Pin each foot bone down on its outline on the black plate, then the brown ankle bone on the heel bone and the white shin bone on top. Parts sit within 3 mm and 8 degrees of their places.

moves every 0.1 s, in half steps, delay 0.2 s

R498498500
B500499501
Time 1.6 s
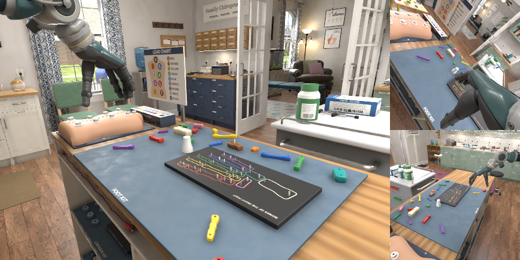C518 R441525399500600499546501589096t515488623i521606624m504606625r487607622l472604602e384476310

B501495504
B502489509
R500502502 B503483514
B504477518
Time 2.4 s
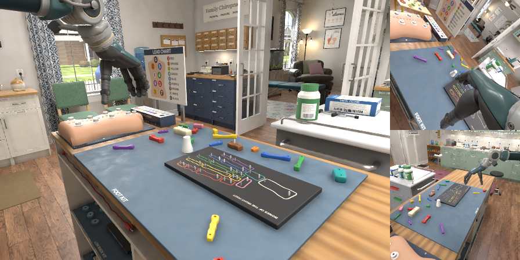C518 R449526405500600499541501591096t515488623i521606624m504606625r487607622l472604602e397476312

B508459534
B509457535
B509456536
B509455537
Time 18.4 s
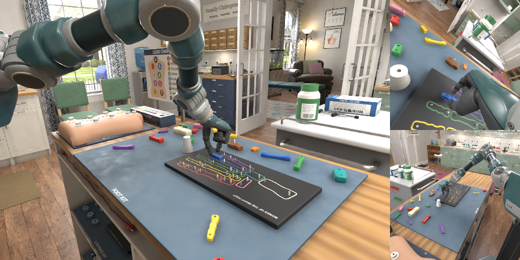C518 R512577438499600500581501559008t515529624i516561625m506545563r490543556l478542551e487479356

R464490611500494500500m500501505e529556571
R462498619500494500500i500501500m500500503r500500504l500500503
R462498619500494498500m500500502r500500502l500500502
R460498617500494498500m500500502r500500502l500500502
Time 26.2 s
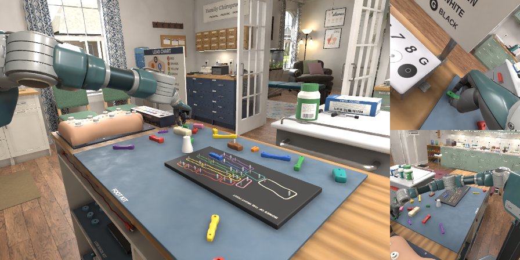C518 R477587545499600500564500577001t515536624i516560625m507543571r490540563l479540556e467525442

Rm500500497r500500497l500500498
hold
Rm500500497r500501497l500500498
hold
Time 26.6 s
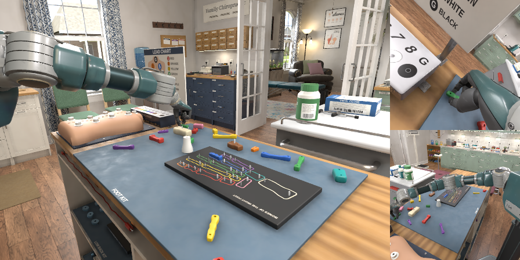C518 R477587545499600500564500577001t515536625i516560626m507544567r490540559l479540553e467525442

hold
R498484498m500501498r500501499l500501499
R498468496
R499448484500504500500
R497436468500510500500r499502499
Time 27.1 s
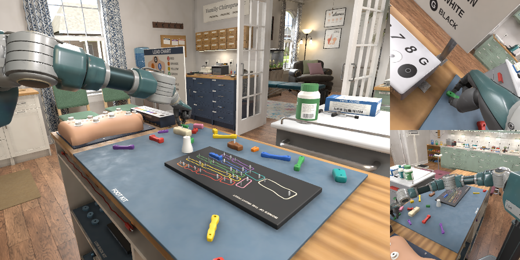C518 R477586545499600500564500577001t515536625i516560626m507544564r490541557l479541552e467524442

R500436440500522500500e541472464
R499448412500534500500
R498470392498540500500
R496490382498542500500
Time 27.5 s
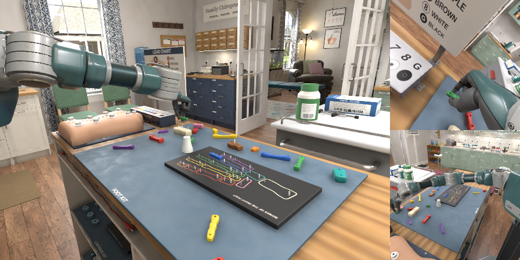C518 R478574538500600501570500571001t515536625i516560626m507545563r490543556l478542551e474520437

R495498380498542500500
R493500380496542500500
R490502382496542500500e528486449
R486504381496542500500e526486449
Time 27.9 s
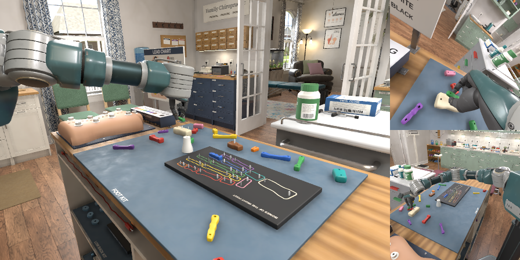C518 R477570517500600501587499550001t515536625i516560626m507545563r490543556l478542551e484517422

R484514381496540500500e522488453
R482528389496538500500
R485546411498530502500
R488560436498522502500
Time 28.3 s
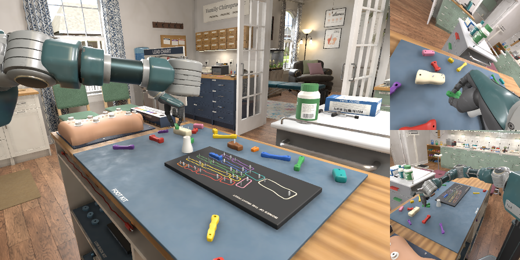C518 R474571489501600500598499518001t515536625i516560626m507545563r490543556l478542551e489515411

R491554464
R494538488498504500500
R498518498
R498506498
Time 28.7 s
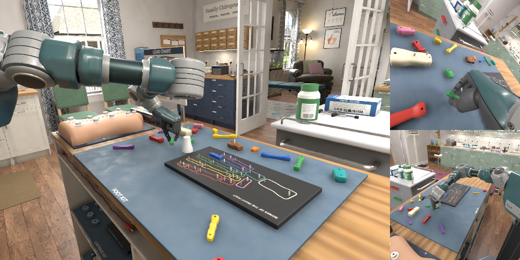C518 R472582475500600500600500501001t515536625i516560626m507545563r490543556l478542551e490516406

hold
hold
hold
R498502498
R498506498
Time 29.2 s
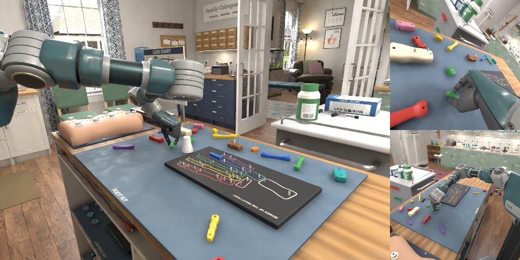C518 R472584475500600499600500501001t515536625i516560626m507545563r490543556l478542551e490517406

R498508498
R498508498
R498508498
R498508498
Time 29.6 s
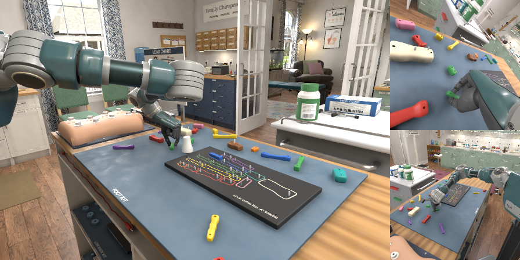C518 R472586475500600499600500501001t515536625i516560626m507545563r490543556l478542551e490517407

R498498498
hold
hold
hold
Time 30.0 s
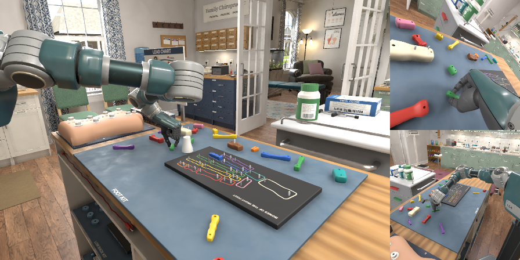C518 R472586474500600499600500501001t515536625i516560626m507545563r490543556l478542551e490518407

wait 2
R496498498t501508497i501492497
R496496498t500502499i500498499
Rt500499500i500501500
R498494498t500499500i500501500
R498488498t500498500i500502500
